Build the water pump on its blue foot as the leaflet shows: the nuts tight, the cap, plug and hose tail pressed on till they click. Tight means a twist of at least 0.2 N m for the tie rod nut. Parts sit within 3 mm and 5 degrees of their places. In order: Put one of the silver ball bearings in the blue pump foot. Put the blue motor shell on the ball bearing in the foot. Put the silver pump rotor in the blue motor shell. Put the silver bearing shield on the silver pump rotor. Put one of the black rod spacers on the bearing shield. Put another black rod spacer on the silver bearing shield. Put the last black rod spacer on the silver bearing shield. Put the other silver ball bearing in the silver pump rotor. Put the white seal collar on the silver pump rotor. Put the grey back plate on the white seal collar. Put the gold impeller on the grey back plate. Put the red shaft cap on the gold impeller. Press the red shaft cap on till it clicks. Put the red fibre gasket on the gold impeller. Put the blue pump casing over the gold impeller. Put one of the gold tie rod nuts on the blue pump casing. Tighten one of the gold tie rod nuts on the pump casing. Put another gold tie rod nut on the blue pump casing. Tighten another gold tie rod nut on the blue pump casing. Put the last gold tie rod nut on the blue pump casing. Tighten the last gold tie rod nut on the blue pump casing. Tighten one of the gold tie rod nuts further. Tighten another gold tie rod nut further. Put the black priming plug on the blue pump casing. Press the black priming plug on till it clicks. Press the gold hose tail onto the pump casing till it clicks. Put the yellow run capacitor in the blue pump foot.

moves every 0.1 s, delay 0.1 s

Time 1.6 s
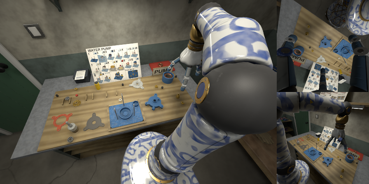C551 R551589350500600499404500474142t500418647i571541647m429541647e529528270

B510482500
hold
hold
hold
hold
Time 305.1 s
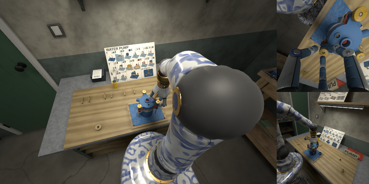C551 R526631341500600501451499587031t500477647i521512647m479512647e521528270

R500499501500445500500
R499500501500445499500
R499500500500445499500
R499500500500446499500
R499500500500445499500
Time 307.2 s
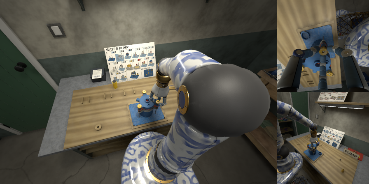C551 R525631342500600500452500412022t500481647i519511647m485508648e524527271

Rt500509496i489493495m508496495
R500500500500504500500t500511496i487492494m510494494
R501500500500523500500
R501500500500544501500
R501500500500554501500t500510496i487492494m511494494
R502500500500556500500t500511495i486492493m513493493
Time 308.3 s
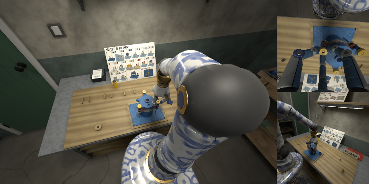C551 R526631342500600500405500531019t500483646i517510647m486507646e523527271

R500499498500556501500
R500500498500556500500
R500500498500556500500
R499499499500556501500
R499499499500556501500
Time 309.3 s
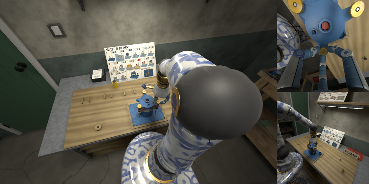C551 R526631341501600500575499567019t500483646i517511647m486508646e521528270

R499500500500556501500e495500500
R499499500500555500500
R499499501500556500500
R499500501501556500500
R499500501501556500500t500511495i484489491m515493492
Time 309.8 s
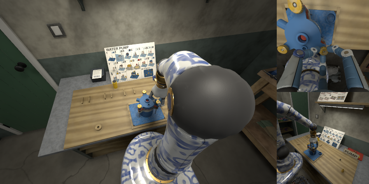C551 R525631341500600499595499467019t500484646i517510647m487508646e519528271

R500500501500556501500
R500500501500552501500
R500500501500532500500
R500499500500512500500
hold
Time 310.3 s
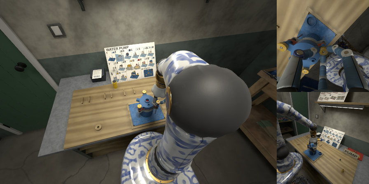C551 R525631341500600500533500406019t500483646i518510647m487508646e519528271

hold
R501500500500499500500t500509496i487493494m510494495
R501500500500498500500t500503499i495497498m504498498
R500500500500497500500t500499500i501500500m500501500
R500500500500492500500t500499500i502500500m499501500
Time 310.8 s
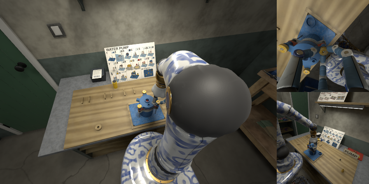C551 R525631341500600500532500405020t500483647i518510647m486508646e519528271

R500500500500473500500t500498500i502501500m499501500
R500500499500454499500t500498500i502501500m498501500
R500500499500446499500t500496500i503502500m497502500
R500499499500445500500i502501500
R501500499499445500500i500500499m497502500
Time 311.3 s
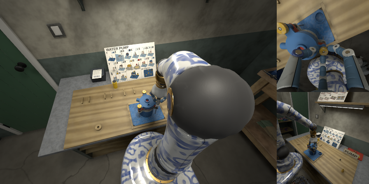C551 R525631341501600500580500439026t500479647i521512647m484510647e519528271

R501500499500444499500m497501500
R501500500500444499500t500499500
R501499500500444499500i499500500e499500500
R502500500500444500500
R502500500500445500500
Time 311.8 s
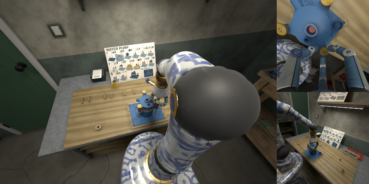C551 R525631341501600500592499538031t500477647i521512646m480511647e520528270

R501500501500444499500
R500500501500444499500
R500500501499445499500
R501500501499445499500
R501500501500444500500
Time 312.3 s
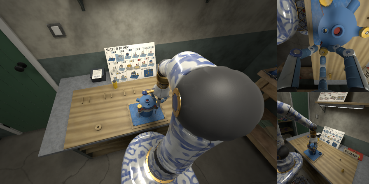C551 R526631341500600501514499599031t500476647i520512646m480511647e521528270

R500499501500444500500
R500499501500444499500
R499500501500444499500
R499500501500444499500
R500500501500445499500
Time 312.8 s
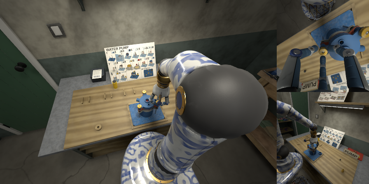C551 R526631342500600500421499561031t500476647i520512646m480511647e523527271

R499500501500444500500
R499499500500445500500
R499499500500444499500
R499500500500444499500
R499500500500444499500
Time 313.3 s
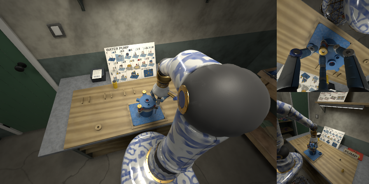C551 R525631342499600500407499463031t500476647i520512646m480511647e524527271

R499500499500448499500
R499500499500468500500
hold
R500500500500498500500
hold
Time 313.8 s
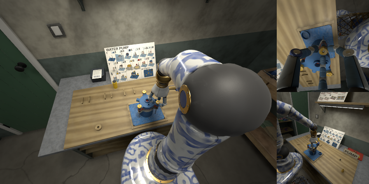C551 R525631342500600500454499411031t500476647i520512646m480511647e524527271

hold
Rt500503500i498499500m503499500
Rt500506500i496498500m504498500
Rm504497500
Rt500506500i496497500m504497500
Rt500500499i501500500m505497500
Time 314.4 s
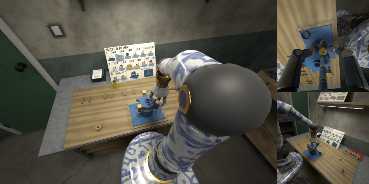C551 R525631342500600500454500411024t500481647i518511647m483510647e524527271

Rt500500499
Rt500502499i498499499m501500499
Rt500508498i492495497m505497497
Rt500510497i489493496m508496496
Rt500510496i488493495m510495495
R500500500500504500500t500510495i488493494m510494494
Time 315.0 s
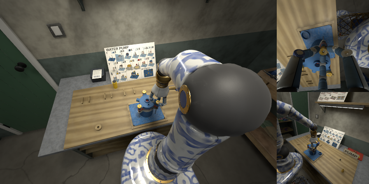C551 R525631342500600500454500411020t500482647i518510647m486508646e524527271

R501500500500524500500i488492494
R501500500500545501500i487492494m510494495
R501499500500554501500t500511495i487492493m511494494
R501499499500555500500t500512495i485491492m513493493
R501500499500557500500t500513494i484490491m515493492
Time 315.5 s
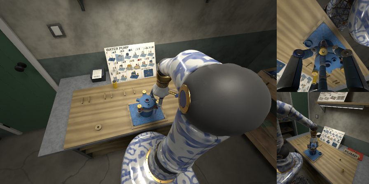C551 R525631342499600500410500457019t500483647i517510647m486507646e524527271

R501500499500557501500i485490492
R501499499500556501500
R501499498500556501500
R501500498500556501500
R500499498500556501500
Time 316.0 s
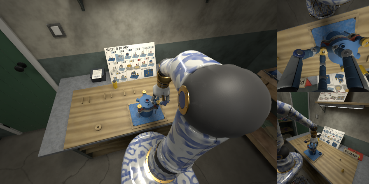C551 R526631342500600501418499558019t500483646i517511646m486507646e524527271

R500499498500557501500
R499500498500556501500
R499499498500556500500
R499499498500557500500
R498500499500556501500
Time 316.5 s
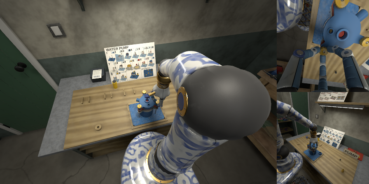C551 R526631341501600501510499600019t500484646i517511647m486508646e523527270

R498499499500556501500
R498499499500556501500
R498500500500556500500
R498500500500557500500
R498499500501557501500
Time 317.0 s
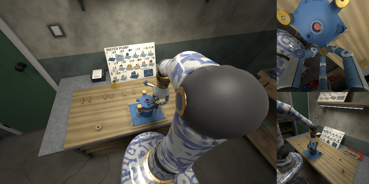C551 R526631341501600500591499541019t500484646i517511647m486508646e523527271

R499499500501556501500e495500499
R499500501500556500500
R499500501500556500500
R499499501500556501500
R499500501500557501500
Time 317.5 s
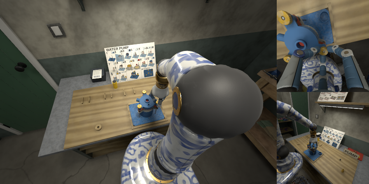C551 R525631341501600500580499440019t500483646i518511647m487508646e521528271

R500500501500552500500
R500499501500533500500
hold
hold
hold
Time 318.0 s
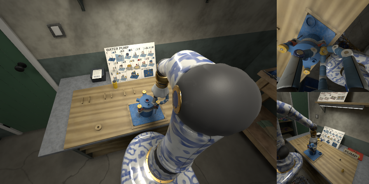C551 R525631341500600499532499405019t500483646i518510647m487508646e522528271

Rt500506498i491494496m507496496
R500500500500499500500t500499500i499500500m501500500
R500500500500497500500i501500500m499500500
R500500500500491500500t500499500i501501500m499501500
R501500499500473500500t500498500i502501500m498501500
R501500499500455500500t500497500i502501500m498502500
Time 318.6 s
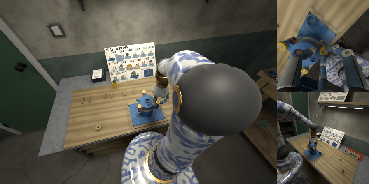C551 R525631341500600499543499410023t500481647i519512647m485509647e522528271

R500500499500446500500t500496499i503501499m497502499
R500500499500444499500i501500500m496502500
R501499499500444499500t500498500
R502499500500444500500i499499500
R501500500500444500500
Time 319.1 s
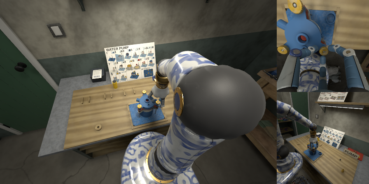C551 R525631341501600500599499488030t500477646i522512647m481511646e522528271

R501500500500444500500m499501500
R501500500500444499500
R501500500500444499500
R501500501500444500500
R501500501500444500500
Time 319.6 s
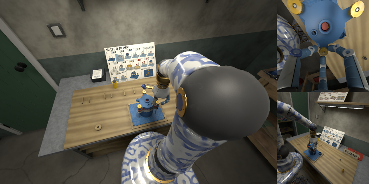C551 R526631341500600501560499580031t500477647i521512647m480512646e523527270

R501500501500444499500
R501500501500443499500
R500500501500444499500
R500500501500444499500
R500499501500444499500
